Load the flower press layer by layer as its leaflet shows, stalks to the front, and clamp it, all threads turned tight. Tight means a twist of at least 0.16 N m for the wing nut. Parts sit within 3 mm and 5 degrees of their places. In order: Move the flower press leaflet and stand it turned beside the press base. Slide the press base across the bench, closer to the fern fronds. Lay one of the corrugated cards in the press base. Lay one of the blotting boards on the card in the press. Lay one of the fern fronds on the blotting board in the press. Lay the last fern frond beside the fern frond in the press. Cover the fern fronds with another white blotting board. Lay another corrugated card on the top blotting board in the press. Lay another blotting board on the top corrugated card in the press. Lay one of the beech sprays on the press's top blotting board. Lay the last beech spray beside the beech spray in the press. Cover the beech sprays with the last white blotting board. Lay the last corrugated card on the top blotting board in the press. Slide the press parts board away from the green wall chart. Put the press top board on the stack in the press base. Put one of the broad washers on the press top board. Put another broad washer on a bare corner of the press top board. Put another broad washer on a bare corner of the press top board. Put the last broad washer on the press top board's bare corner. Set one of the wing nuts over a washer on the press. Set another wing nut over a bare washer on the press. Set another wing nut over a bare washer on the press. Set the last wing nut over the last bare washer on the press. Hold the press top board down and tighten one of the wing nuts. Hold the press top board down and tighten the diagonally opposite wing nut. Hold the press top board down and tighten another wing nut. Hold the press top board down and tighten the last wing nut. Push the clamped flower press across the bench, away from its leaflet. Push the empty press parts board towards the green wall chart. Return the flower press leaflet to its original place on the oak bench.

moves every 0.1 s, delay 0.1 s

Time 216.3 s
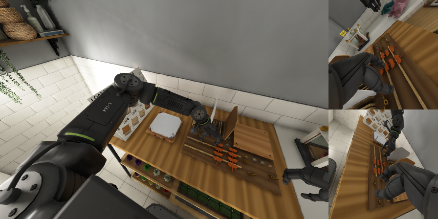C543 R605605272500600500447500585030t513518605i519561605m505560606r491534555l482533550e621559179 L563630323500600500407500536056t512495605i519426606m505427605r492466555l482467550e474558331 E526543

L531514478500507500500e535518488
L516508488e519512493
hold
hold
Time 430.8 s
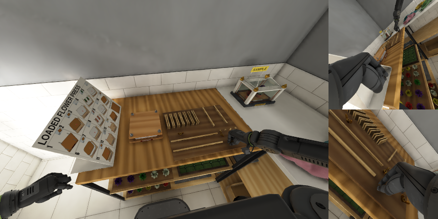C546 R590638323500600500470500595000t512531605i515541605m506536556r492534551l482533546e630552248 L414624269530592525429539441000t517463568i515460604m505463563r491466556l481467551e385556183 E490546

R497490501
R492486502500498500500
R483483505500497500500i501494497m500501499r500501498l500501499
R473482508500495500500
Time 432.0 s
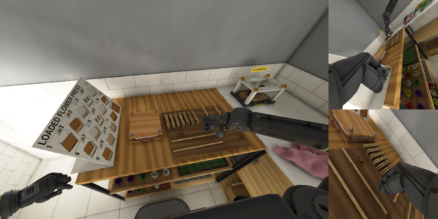C546 R550621334500600499447501585000t512531604i514541605m506537553r491536547l482535543e624560274 L414624269530592525429539441000t517463568i515460604m505463563r491466556l481467551e385556183 E490546

R442482516501489500500
R442482516500489500500
R441484516500490501500
R441488516500490501500
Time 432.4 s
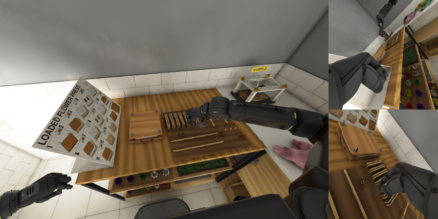C546 R529615340501600500436501577000t512531604i514541605m506537553r491536547l482535543e613562292 L414623269530592525429539441000t517463568i515460604m505463563r491466556l481467551e385556183 E490546

R441492516501489500500t504514495i501495497r500501500
R441497516501489500500e452503541
R441501516501489501500
R440504516501489501500
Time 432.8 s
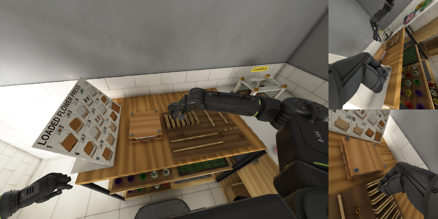C546 R508614346501600500426501568000t513531604i514541605m506537553r491536547l482535543e596564307 L415624269530592525429539441000t517463568i515460604m505463563r491466556l481467551e386556183 E490546

R440506516501489501500
R440507517501489501500
R441507517501489501500
R441508517501489501500e442504516
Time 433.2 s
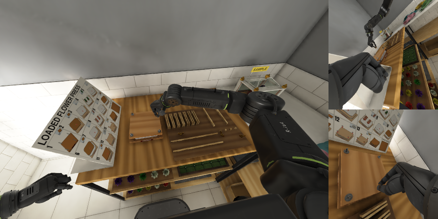C546 R486616352501600499418501557000t513531604i514541605m506537553r491536547l482535543e576567316 L415624269530592525429539441000t517463568i515460604m505463563r491466556l481467551e386556183 E490546

R441508517501489501500
R441507517501490501500
R443507517501490501500
R447508515501491501500
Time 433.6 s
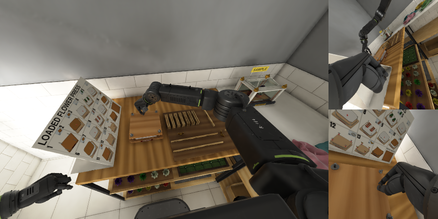C546 R464619358501600499411501545000t513531604i514541605m506537553r491536547l482535543e553568320 L415624269530592525429539441000t517463568i515460604m505463563r491466556l481467551e386556183 E490546

R456508513501492501500
R466507510501494501500
R478506507501496501500
R488505505501498500500
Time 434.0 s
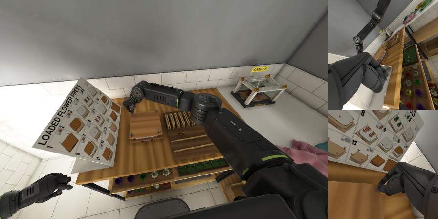C546 R450622362500600499407501537000t513531604i514541605m506537553r491536547l482535543e535571317 L415624269530592525429539441000t517463568i515460604m505463563r491466556l481467551e386556183 E490546

R496503503502499500500
hold
hold
hold
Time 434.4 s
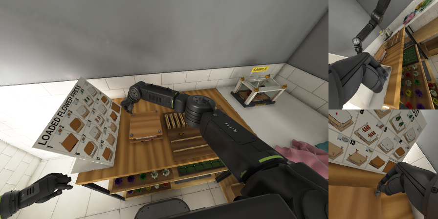C546 R448622363501600500407500536000t513531604i514541605m506537553r491536547l482535543e533571316 L415624269530592525429539441000t517463568i515460604m505463563r491466556l481467551e386556183 E490546

hold
R502499499
hold
R503499499
hold
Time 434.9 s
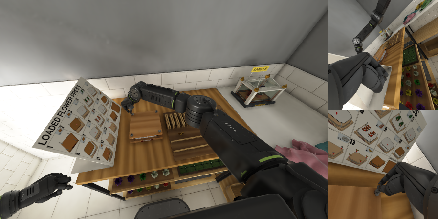C546 R449623363500600500407500536000t513531604i514542605m506537553r491536547l482535543e533571316 L415624269530592525429539441000t517463568i515460604m505463563r491466556l481467551e386556183 E490546

hold
hold
R502499499498500502500
R503499500497500504500
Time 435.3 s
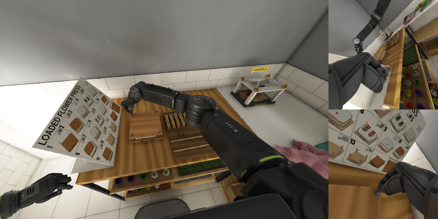C546 R449623363500600500407500536000t513531604i514542605m506537553r491536547l482535543e534571316 L415624269530592525429539441000t517463568i515460604m505463563r491466556l481467551e386556183 E490546

R504500500497500505500
R505500501497500505500
R504500500
hold
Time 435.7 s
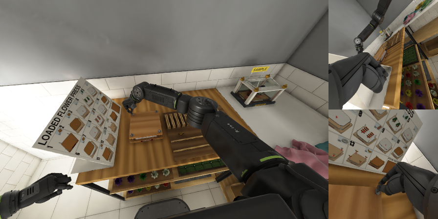C546 R450623363495600496407496536000t513532604i514542605m506537553r491536547l482535543e535573316 L415624269530592525429539441000t517463568i515460604m505463563r491466556l481467551e386556183 E490546

hold
hold
hold
R501500499
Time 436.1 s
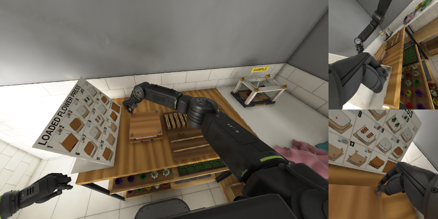C546 R450623363494600496407496536000t513532604i514542605m506537553r491536547l482535543e536573316 L415624269530592525429539441000t517463568i515460604m505463563r491466556l481467551e386556183 E490546

R502501499
R502502499
R502502499
R501503499
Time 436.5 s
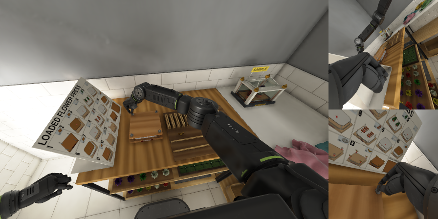C546 R450624363494600496407496536000t513532604i514542605m506537553r491536547l482535543e536574316 L415624269530592525429539441000t517463568i515460604m505463563r491466556l481467551e386556183 E490546

R501504499
R501505499
R501505499
R501504499
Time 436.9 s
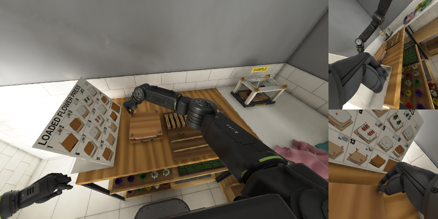C546 R450626363494600496407496536000t513532604i514543605m506537553r491536547l482535543e535575316 L415624269530592525429539441000t517463568i515460604m505463563r491466556l481467551e386556183 E490546

R501504499
hold
hold
hold
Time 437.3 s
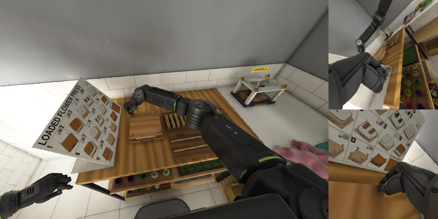C546 R450627364494600496407496536000t513531604i514543605m506537553r491536547l482535543e535575316 L415624269530592525429539441000t517463568i515460604m505463563r491466556l481467551e386556183 E490546

Rt501507498i500497499
Rt500501500i500501500
Rt500499500
Rt500499500i499502501
Rt500498500i499503501
Rt500498500i499504501
Rt500491499i498512500m500499503r500498502l500499503
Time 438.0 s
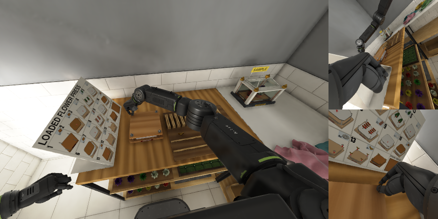C546 R450627364494600496407496536000t513529605i514546606m506537553r491536547l482535543e535575316 L415624269530592525429539441000t517463568i515460604m505463563r491466556l481467551e386556183 E490546

Rt500491500i499514500m500500505r500499503
Rt500494500i499511500m500499503r500498506l500498505
Rt500499500i500504499m499500505
Rm499500504r500500503l500500502
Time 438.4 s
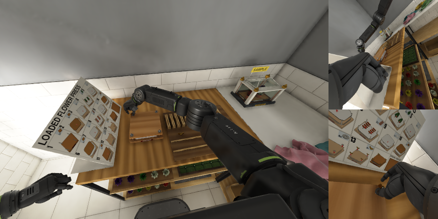C546 R450627363494600496407496536013t513521604i512558606m506536558r492534552l482533548e535575316 L415624269530592525429539441000t517463568i515460604m505463563r491466556l481467551e386556183 E490546

Rm500500504r500500502l501500501
Rm500500502r500500502l501500501
hold
Rm500500501l500500501
Rl500500501
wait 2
R501497499t499504500i500495500
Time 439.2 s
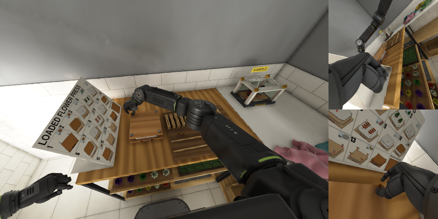C546 R450627364494600496407496536012t513522604i513557605m505536562r492534555l482533550e535575316 L415624269530592525429539441000t517463568i515460604m505463563r491466556l481467551e386556183 E490546

R502494498
R505488498t499500500i500499500
R510483497500501500500t501505499i501495499m500500499e514490506
R522482494500504500500t500501500i500499500m500501500e530488509
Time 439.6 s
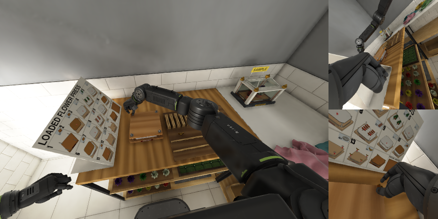C546 R451623363494600496407496536007t512525604i513553605m505536562r492534555l482533550e537573317 L415624269530592525429539441000t517463568i515460604m505463563r491466556l481467551e386556183 E490546

R537484491499507500500t500502499i500497499
R556489486499509499500t501505499i501494498m500500499r500500499l500500499
R569493483499511499500t500500501i500501501m500500501r500500501l501500500
R576496481499513499500t500501500i500499500m500499500r500499500
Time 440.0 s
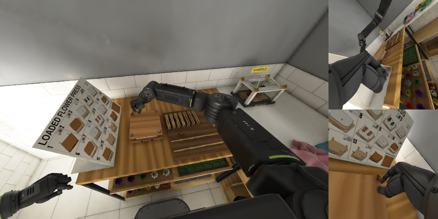C546 R468619359495600497411497546001t513529603i514548604m505537562r492534555l482533549e559570319 L415624269530592525429539441000t517463568i515460604m505463563r491466556l481467551e386556183 E490546

R578498480499513498500t500505499i500496499m500500499r500500499l500500499e576493486
R579499480499513498500t500498500i500502500m499500500r500500501l500500501e574492479
R579499481499513498500t500497501m500500501r500500501l500500501e570492473
R579499481499511498500i499505501m500500501r500500501l500500501e566493467
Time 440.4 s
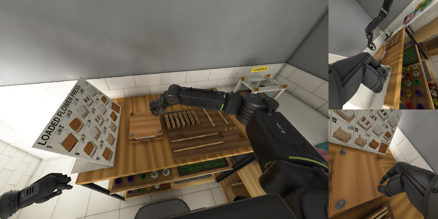C546 R495618353495600498420498560002t513528604i514550605m505537562r492534556l482533550e586568312 L415624269530592525429539441000t517463568i515460604m505463563r491466556l481467551e386556183 E490546

R579501481499508498500e562492462
R578504481499500498500e560491456
R578508480499491498500e554489453
R578511481500480499500
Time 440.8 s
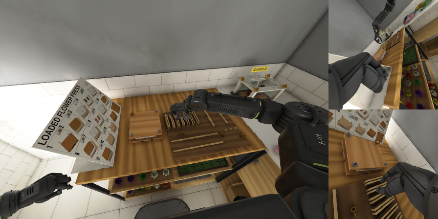C546 R523619347497600498422499562005t513526605i513552605m505537562r492534556l482533550e607565298 L414624269530592525429539441000t517463568i515460604m505463563r491466556l481467551e386556183 E490546

R578513481500473499500
R577514482501470500500
R577515482501469500500
R577515482501468500500
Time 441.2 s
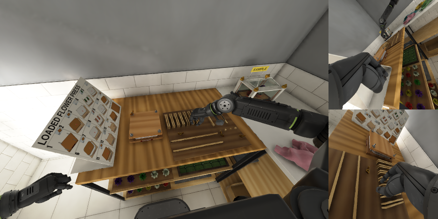C546 R550624341499600499405499532005t513526605i513552605m505537562r492534556l482533550e620562281 L414623269530592525429539441000t517463568i515460604m505463563r491466556l481467551e385556183 E490546

R577515482501468499500
R573514482501469500500
R567513483500472500500
R553510487500478500500
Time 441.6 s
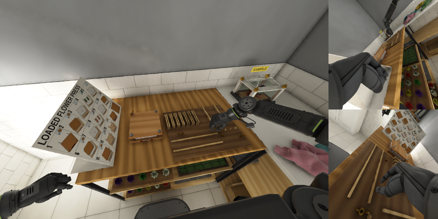C546 R577630335499600500400499495005t513526605i513552605m505537562r492534556l482533550e624561274 L414623269530592525429539441000t517463568i515460604m505463563r491466556l481467551e385556183 E490546

R537507491500484499500
R521504494500491499500
hold
hold
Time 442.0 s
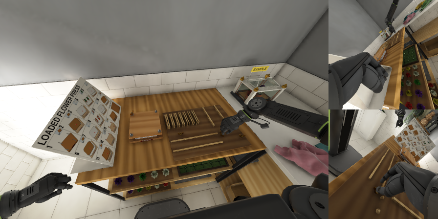C546 R586632332499600500402499481005t513526605i513552605m505537562r492534556l482533550e624561273 L414623269530592525429539441000t517463568i515460604m505463563r491466556l481467551e385556183 E490546

hold
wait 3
R499500500
hold
hold
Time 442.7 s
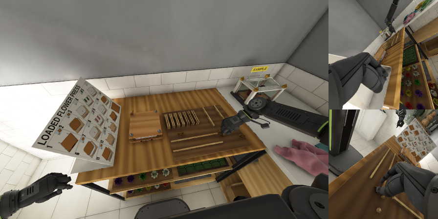C546 R586632332499600500402499480005t513526605i513552605m505537562r492534556l482533550e624562273 L414623269530592525429539441000t517463568i515460604m505463563r491466556l481467551e385556183 E490546

R500499499
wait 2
R500506500500501500500
R500512500500502499500
R499515500500502499500
R499513500
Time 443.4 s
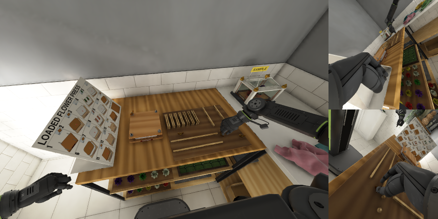C546 R586634333500600500402500482005t513526605i513552605m505537562r492534556l482533550e623563274 L414623269530592525429539441000t517463568i515460604m505463563r491466556l481467551e385556183 E490546

R499510500501501500500
R500508500
hold
R501502499500500500500
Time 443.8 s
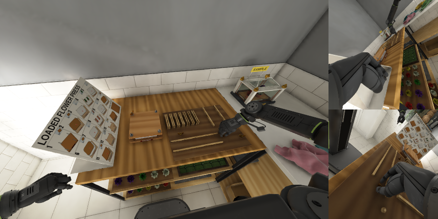C546 R586638333500600500401500483005t513526605i513552605m505537562r492534556l482533550e623564275 L414623269530592525429539441000t517463568i515460604m505463563r491466556l481467551e385556183 E490546

hold
hold
hold
Rt500506500i500497501
hold
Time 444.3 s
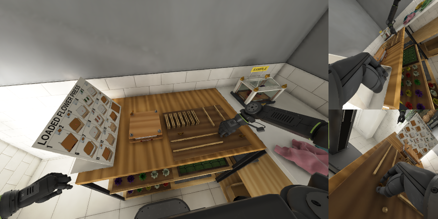C546 R586639333500600500401500483004t513527605i513552605m505537562r492534556l482533550e623564275 L414623269530592525429539441000t517463568i515460604m505463563r491466556l481467551e385556183 E490546

Rt500506500i501495500
Rt500505500i501493500
Rt500505500i501494500
Rt500502499
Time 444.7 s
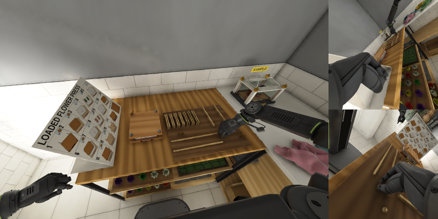C546 R586639333500600500401500483000t513533605i514546606m505537562r492534556l482533550e623564275 L414623269530592525429539441000t517463568i515460604m505463563r491466556l481467551e385556183 E490546

Rt500506497i501494497m500500499r500500499l500500499
Rt501511496i502491496m500500497r500500497l501500498
Rt502514494i502491495
Ri501492496m500500497l501500498
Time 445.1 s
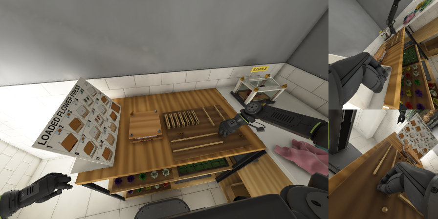C546 R586639333500600500401500483000t512533605i515543606m505537560r492534554l482533549e623564275 L414623269530592525429539441000t517463568i515460604m505463563r491466556l481467551e385556183 E490546

Rt502514495m500500497r500500498l501500498
Rt502510496i501489495r500500498
hold
Rt502509497m500500497r500500498l500500498
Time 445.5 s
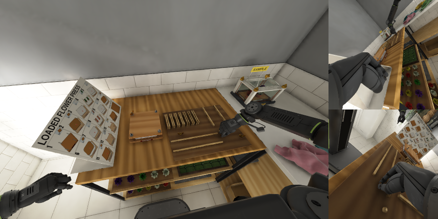C546 R586639333500600500401500483000t512535604i514545605m505537557r492534552l483533547e623564275 L414623269530592525429539441000t517463568i515460604m505463563r491466556l481467551e385556183 E490546

hold
hold
R500498499t502511496m500500498r500500498l500501498
R500497499
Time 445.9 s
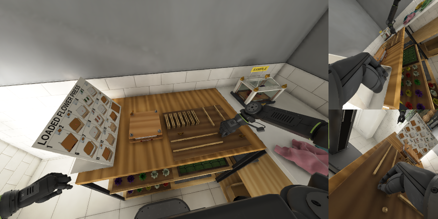C546 R586639333500600500401500483000t512534604i514545605m505537554r492533550l482533545e623564275 L414623269530592525429539441000t517463568i515460604m505463563r491466556l481467551e385556183 E490546

R500495499
R499492499
R496489499m500501499r500501499l500501499
R490487498500499500500
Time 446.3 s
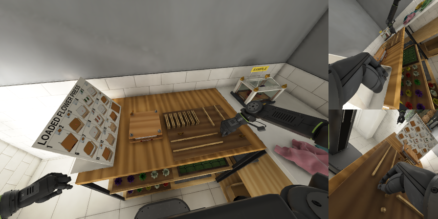C546 R586636333500600500401500483000t512534604i514545605m505537553r492534548l482534543e623563274 L414623269530592525429539441000t517463568i515460604m505463563r491466556l481467551e385556183 E490546

R481485498500498500500
R472484498500497500500
R461485498500496500500t503511496r499501499e496498510
R452486497500495501500e494500513
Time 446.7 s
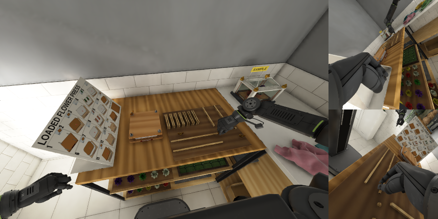C546 R577631332501600500402501480000t512534604i514545605m505538553r492534548l482535543e623562275 L414623269530592525429539441000t517463568i515460604m505463563r491466556l481467551e385556183 E490546

R446486497500494501500e491502518
R442487496500494501500e489503521
R441487496500494500500
R442487496500494500500
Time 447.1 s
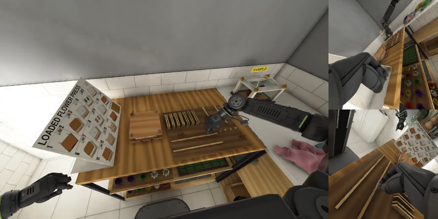C546 R556626331501600500404501473000t513534604i514545605m505538553r491535547l482535543e619563283 L414624269530592525429539441000t517463568i515460604m505463563r491466556l481467551e385556183 E490546

R442486496500494501500
R442486496500494501500
R442488496500494501500
R442489496500494501500
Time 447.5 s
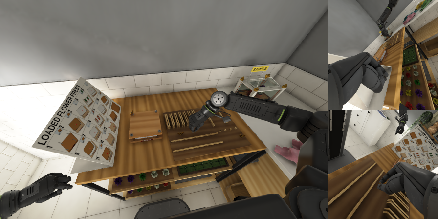C546 R535622330501600500406501465000t513534604i514545605m505538553r491535547l482535543e611565294 L414623269530592525429539441000t517463568i515460604m505463563r491466556l481467551e385556183 E490546

R441491496500495501500e465503534
R441494496501495500500e464502532
R441496496501494500500e459502532
R441498495500494501500e455505530
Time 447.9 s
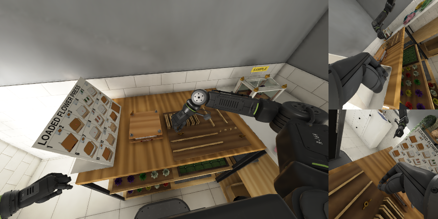C546 R514620329501600500409501459000t513534604i514545605m505538553r491535547l482535543e598567306 L415624269530592525429539441000t517463568i515460604m505463563r491466556l481467551e386556183 E490546

R441499495500494501500e453505527
R441500496500494501500e451505524
R441501496501494501500e446505522
R441501496501494501500e445506518
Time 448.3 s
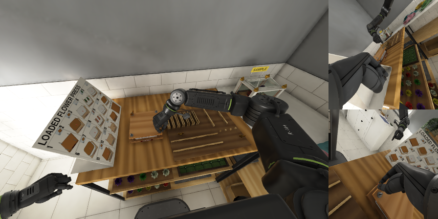C546 R492620328501600499412500452000t513534604i514545605m505538553r491535547l482535543e580569315 L415624269530592525429539441000t517463568i515460604m505463563r491466556l481467551e386556183 E490546

R441501496501494501500e442504515
R442501496501494501500
R447502496501495501500
R453502497500496501500
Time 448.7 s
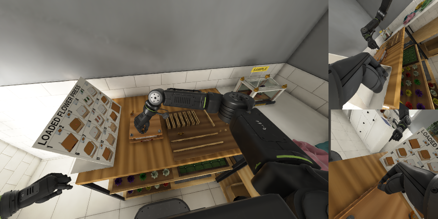C546 R471620326501600500416500445000t513534604i514545605m505538553r491535547l482535543e559570319 L415624269530592525429539441000t517463568i515460604m505463563r491466556l481467551e386556183 E490546

R464502498500496501500
R473502498
R484502498
R493502499
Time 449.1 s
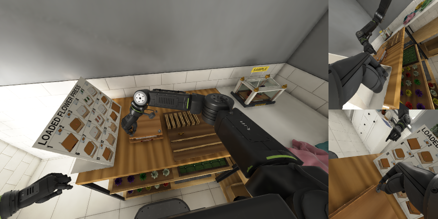C546 R460621326500600499418500442000t513534604i514545605m505538553r491535547l482535543e547571319 L415624269530592525429539441000t517463568i515460604m505463563r491466556l481467551e386556183 E490546

R498501499501500500500
R501500500
hold
hold
hold
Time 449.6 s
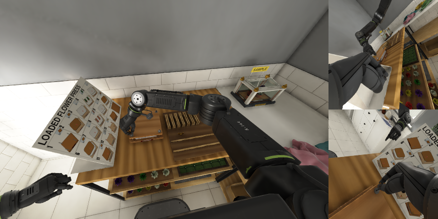C546 R459622326500600500418500442000t513534604i514545605m505538553r491535547l482535543e547572319 L415624269530592525429539441000t517463568i515460604m505463563r491466556l481467551e386556183 E490546

hold
hold
R502499499
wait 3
R502501500499500502500
R503503501497500504500
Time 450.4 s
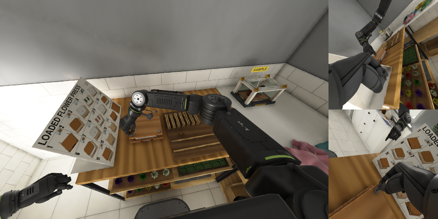C546 R459622326500600500418500442000t513534604i514545605m505538553r491535547l482535543e547572319 L415624269530592525429539441000t517463568i515460604m505463563r491466556l481467551e386556183 E490546

R503504501497500505500
R503504500497500505500
R502503500
R501503499
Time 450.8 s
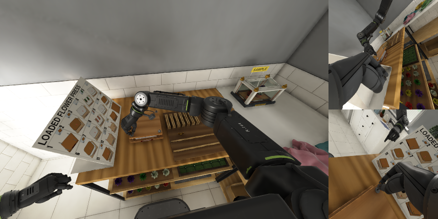C546 R460623326495600496419494442000t513534604i514545605m505538553r491535547l482535543e549575318 L415624269530592525429539441000t517463568i515460604m505463563r491466556l481467551e386556183 E490546

R501503499
R501504499e499499500
R501505499
R501505499
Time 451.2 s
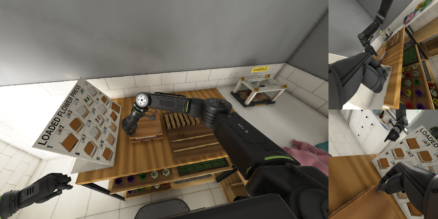C546 R460625326494600496419493442000t513534604i514545605m505538553r491535547l482535543e549575318 L415624269530592525429539441000t517463568i515460604m505463563r491466556l481467551e386556183 E490546

R501505499
R501504499
R501503499
hold
